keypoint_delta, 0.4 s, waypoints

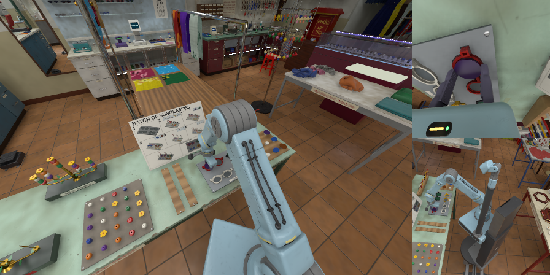R 4 689 466, -1 100 0, -48 -1 88, 46. Base. Head 15 46. Camera 713, 0 72 70, 100 0 0

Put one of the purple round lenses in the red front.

R500503500498501504502501496 B500500500 E499500
